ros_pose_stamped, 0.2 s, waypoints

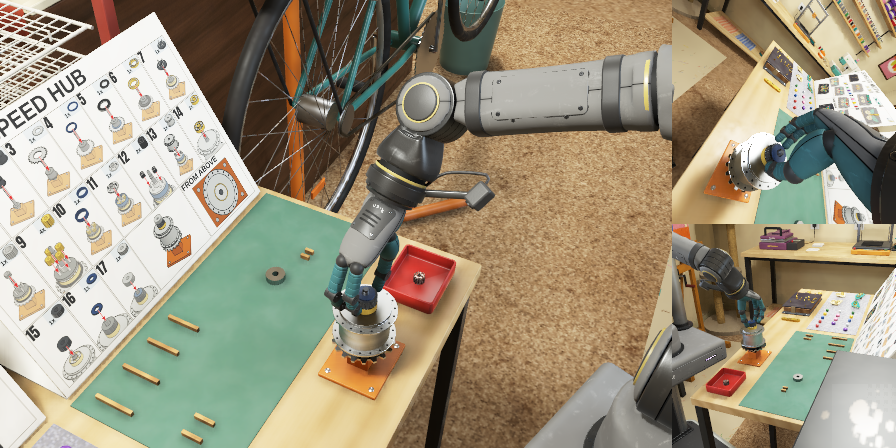R 375 140 122, 0 0 -100, 0 100 0, 29, tips 12 19 104, 20 60 105, 5 60 105. Camera 14 538 722, 53 -51 -68, -69 -72 1
pose: {position: {x: 0.3748, y: 0.1401, z: 0.1224}, orientation: {x: -0.002, y: 1.000, z: 0.001, w: 0.000}}
gripper: {position: 0.0285}
thumb: {thumb_x: 0.0123, thumb_y: 0.0191, thumb_z: 0.1041}
index: {index_x: 0.0200, index_y: 0.0599, index_z: 0.1052}
middle: {middle_x: 0.0049, middle_y: 0.0604, middle_z: 0.1051}

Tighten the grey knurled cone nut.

pose: {position: {x: 0.3750, y: 0.1396, z: 0.1226}, orientation: {x: -0.260, y: 0.965, z: 0.002, w: 0.002}}
gripper: {position: 0.0275}
thumb: {thumb_x: 0.0124, thumb_y: 0.0197, thumb_z: 0.1041}
index: {index_x: 0.0210, index_y: 0.0594, index_z: 0.1052}
middle: {middle_x: 0.0049, middle_y: 0.0602, middle_z: 0.1050}
